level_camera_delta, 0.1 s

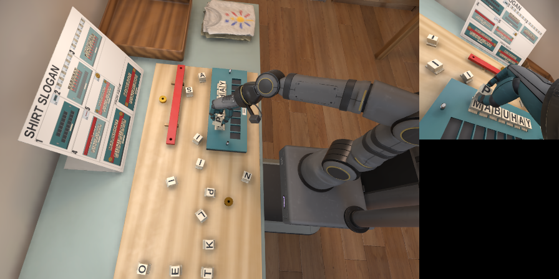R 72 643 330, -6 98 -19, -96 -1 29, 11, tips 13 22 105, 13 54 106, 5 38 54. Base. Camera 739, 6 93 37, 100 -7 0

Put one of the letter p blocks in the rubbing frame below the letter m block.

R554515476498477500489t501510498i501491498m500500500 B500500500
